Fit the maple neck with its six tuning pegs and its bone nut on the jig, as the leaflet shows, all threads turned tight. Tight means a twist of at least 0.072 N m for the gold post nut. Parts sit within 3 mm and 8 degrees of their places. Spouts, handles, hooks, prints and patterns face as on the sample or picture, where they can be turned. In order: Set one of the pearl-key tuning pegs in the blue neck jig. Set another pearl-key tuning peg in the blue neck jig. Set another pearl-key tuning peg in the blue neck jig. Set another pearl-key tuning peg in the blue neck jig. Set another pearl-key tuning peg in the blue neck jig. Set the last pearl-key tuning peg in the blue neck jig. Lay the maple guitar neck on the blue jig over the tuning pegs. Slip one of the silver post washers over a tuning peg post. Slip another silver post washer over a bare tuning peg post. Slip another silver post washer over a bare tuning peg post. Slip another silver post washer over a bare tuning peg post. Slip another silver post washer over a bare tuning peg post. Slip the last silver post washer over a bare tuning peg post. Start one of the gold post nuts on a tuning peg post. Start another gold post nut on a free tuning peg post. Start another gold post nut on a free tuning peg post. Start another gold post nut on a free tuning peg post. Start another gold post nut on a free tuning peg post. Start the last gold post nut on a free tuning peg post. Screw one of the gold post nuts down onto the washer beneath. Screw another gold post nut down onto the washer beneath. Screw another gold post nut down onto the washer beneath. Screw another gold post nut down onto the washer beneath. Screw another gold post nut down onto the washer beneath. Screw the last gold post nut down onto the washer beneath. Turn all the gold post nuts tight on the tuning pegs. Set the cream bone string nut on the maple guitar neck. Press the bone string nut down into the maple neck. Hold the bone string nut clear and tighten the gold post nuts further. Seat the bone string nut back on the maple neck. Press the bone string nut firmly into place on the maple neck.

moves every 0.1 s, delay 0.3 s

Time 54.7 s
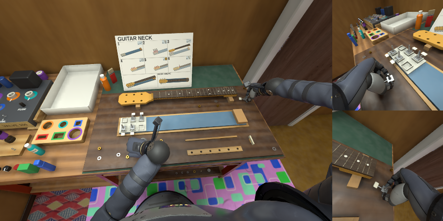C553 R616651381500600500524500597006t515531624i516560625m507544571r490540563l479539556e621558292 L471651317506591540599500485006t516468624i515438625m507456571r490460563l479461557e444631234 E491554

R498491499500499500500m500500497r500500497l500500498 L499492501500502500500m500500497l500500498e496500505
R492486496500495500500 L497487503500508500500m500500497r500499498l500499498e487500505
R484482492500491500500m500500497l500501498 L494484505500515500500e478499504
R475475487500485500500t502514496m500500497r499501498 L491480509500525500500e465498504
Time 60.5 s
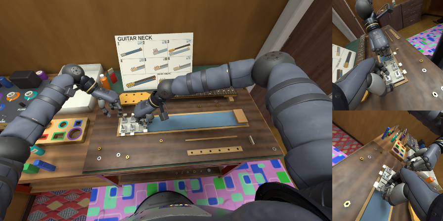C553 R473641336500600499400500494007t515531624i515561625m507545563r490542556l478541551e567559326 L437629339502597475400500491016t515474624i515431625m507457572r490459562l479462557e390590277 E491554

Re501499500 L477501479510501501500l500500501
L487501488505501500500
L494501495502500500500r500501501
hold
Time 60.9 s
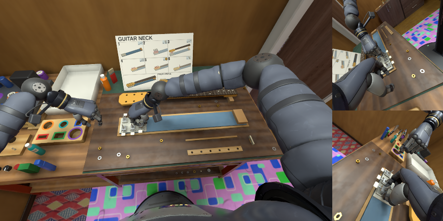C553 R470641336500600500400500494007t515531624i515561625m507545563r490542556l478541551e565560327 L422628327500600498400500491016t515475624i515431625m507457574r490459564l479461559e374587256 E491554

Lr500501501
hold
R501501500
R501505499
R501509499
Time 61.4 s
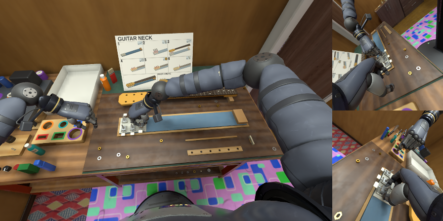C553 R470641336500600500400500494007t515531624i515561625m507545563r490542556l478541551e565560326 L420628326500600500400500492016t515475624i515431625m507457574r490460566l479461559e373586253 E491554

R501510499
R500508500
R500506500 L500501500
R500504501
hold
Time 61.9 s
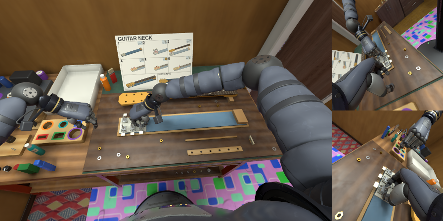C553 R471644336500600500400500494007t515531624i515561625m507545563r490542556l478541551e564562326 L420628326500600500400500491016t515475624i515431625m507457574r490460566l479461559e373586253 E491554

hold
Rt501510498i501490497l500501500 L502502504500497500500t500505500i500495500
Rt500503499i500497499l500501500 L505503508500494500500t500514500i500487500
Rt500499500i500501500l500499500 L509505516500488500500t500521500i500479500
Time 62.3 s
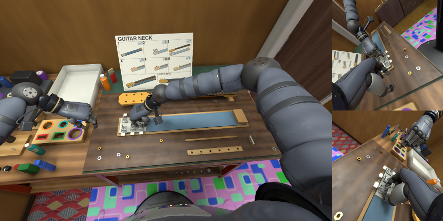C553 R470645336500600500400500494007t515531624i515561625m507545563r490542556l478541551e564563326 L420628326500600500400500491016t515475624i515431625m507457574r490460566l479461559e373586253 E491554

R500500500t500498500i500502500l500499500 L514506523500481500500t500525500i500476500
R500495500t500497500i500503500 L519508532500474500500t500520500i500481500
R501488501i500503500 L523509540501468500500
R503484502500501500500t500499500i499503500m500500502r500499501l501500501 L526511546501463500500
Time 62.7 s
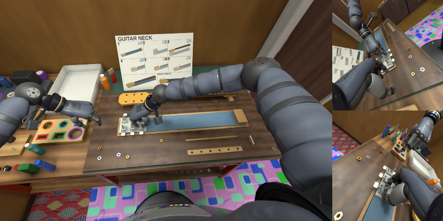C553 R471645336500600500400500494010t515529624i515562625m507545563r490542556l478541551e564563326 L424630332500600499403500474048t515496625i515409626m507457574r490460566l479461559e375588255 E491554

R507483503500503500500t500498500i499505500m500499506r500497503l501498503 L528512550501459501500
R518487508500507500500t500490500i500512500m500497505r500498506l501499505e518484499 L530512551501458501500
R531492514500512500500t500481500i500519500m499499506l500499503e526481497 L530511552501458500500
R544496521500516500500t500480500i500519500m499500506r500500503l500500502e536483493 L529511548501461500500
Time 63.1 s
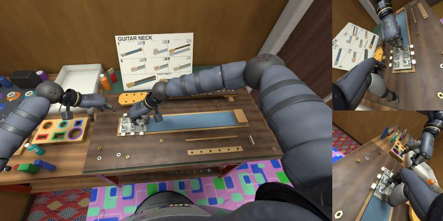C553 R471640337500600500400500495013t515527624i515566625m507545564r490542557l478541552e567558326 L433633348500600499424500435065t515508624i515399625m507457574r490460566l479461559e384595264 E491554

R552499524499520500500t500487500r500500502l500500502e539485490 L526510544501464501500
R555501526499522500500m500501503r500500502 L521509536501470501500
R555501526500522500500r500500502 L516506528501476501500
R556501526500522499500r500500502l500500502 L510505518501484501500
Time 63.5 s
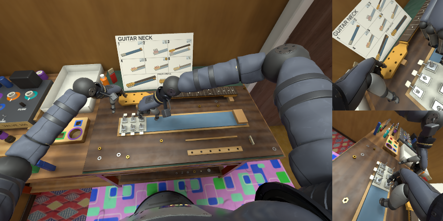C553 R489636345500600500402500519044t515506624i515588626m506543573r490540563l478539556e581551323 L447638371501600499480499402065t515508624i515399625m507457574r490460566l479461559e402601279 E491554

R556500527500522499500r500500502 L506503511501491501500
R556501527500522500500e533497480 L502503504500496501500
R555501527500521500500l501500501 L500502501
R555501527500521499500
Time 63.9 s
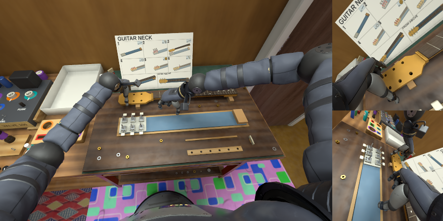C553 R513636356500600500413500550047t515504624i515589625m506544574r490540565l478539558e598549315 L452640380500600500505500400065t515508624i515399625m507457574r490460566l479461559e413602286 E491554

R556501527500522499500
R556502526500522500500
R556501527501522500500e516500485
R556501527501522499500
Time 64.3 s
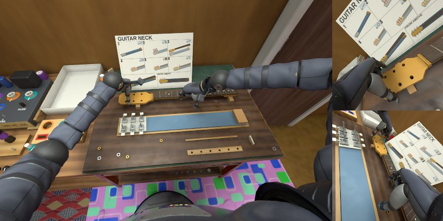C553 R535636366500600499430500572047t515504624i515589625m506544574r490540566l479539559e609550306 L452640381500600500506500400065t515508624i515399625m507457574r490460566l479461559e414602286 E491554

R556500527500522499500
R555501527500522500500
R553502526500521500500e503501497
R546503522500518500500
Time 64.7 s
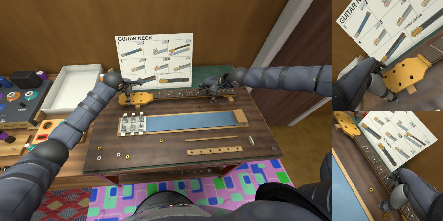C553 R559636377500600500458500591047t515504624i515589625m506544574r490540566l479539559e615551300 L452640381500600500506500400065t515508624i515399625m507457574r490460566l479461559e414602286 E491554

R537503518500515499500
R525506511500510499500
R514506507501506499500
R506505503
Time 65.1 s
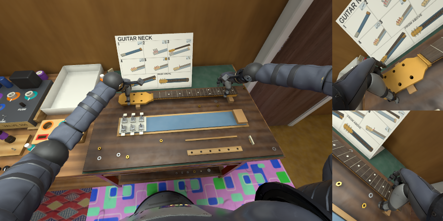C553 R582637388499600499488501599047t515504624i515589625m506544574r490540566l479539559e616552299 L452640381500600500506500400065t515508624i515399625m507457574r490460566l479461559e414602286 E491554

hold
hold
hold
hold
